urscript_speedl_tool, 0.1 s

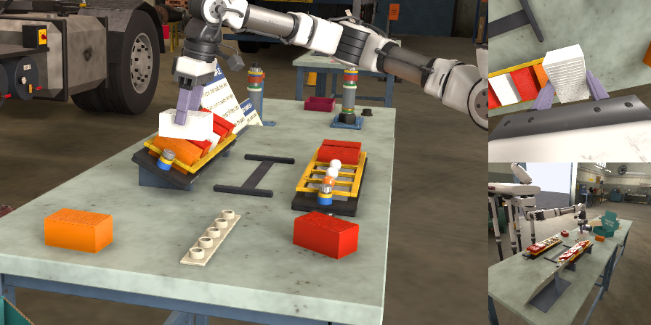R -105 254 1326, -18 98 4, -27 -1 -96, 57. Base. Camera 427, 1 25 97, 100 -4 0

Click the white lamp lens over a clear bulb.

speedl(in_tool([0.179, -0.149, -0.035, 0.02, -0.02, -0.03]), a=5)
rq_move(145)
set_base([0.000, 0.000, 0.00])
